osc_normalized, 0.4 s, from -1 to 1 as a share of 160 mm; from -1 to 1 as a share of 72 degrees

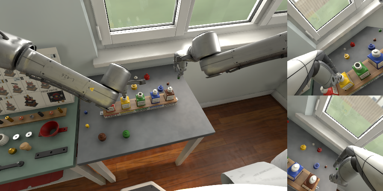R 599 -299 191, 0 0 -100, 100 0 0, 12, tips 15 30 134, 17 71 135, 7 47 80, -11 44 71. L 572 -25 138, 0 0 -100, -100 0 0, 1, tips 17 -38 133, 18 -63 135, 7 -48 72, -11 -45 64. Base. Head -13 51. Camera 130 -19 656, 61 -14 -78, -23 -97 0

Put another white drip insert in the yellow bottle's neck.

[0.000, 0.000, 0.000, 0.000, 0.000, 0.000, 0.76, 0.000, 0.000, 0.000, 0.000, 0.000, 0.000, 0.000, 0.000, 0.000, 0.000, 0.000, 0.000, -0.005, 0.011, -0.055, 0.000, 0.000, 0.000, 1.00, 0.000, 0.000, 0.000, 0.000, 0.000, 0.000, 0.000, 0.000, 0.000, 0.000, 0.000, 0.000, 0.000, 0.000, 0.000, 0.000, 0.000]
